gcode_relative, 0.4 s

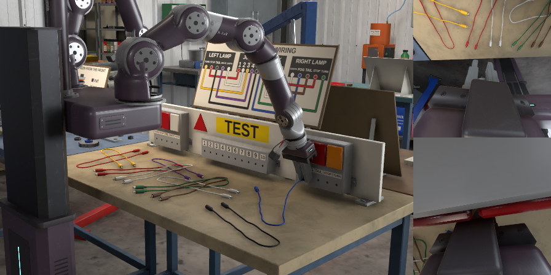R 569 -345 59, 41 -1 -91, -1 -100 0, 11. L 304 208 266, -18 4 -98, -25 -97 0, 21. Base. Camera -749 -1297 530, 67 71 -21, 73 -69 0

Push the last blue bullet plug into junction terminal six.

T1 G91 G1 X-1.2 Y0.3 Z0.5 A-0.3 B0.0 C0.0 S24.0
T2 G91 G1 X-0.8 Y0.5 Z0.1
M100 (base) -0.3 0.0 0.0
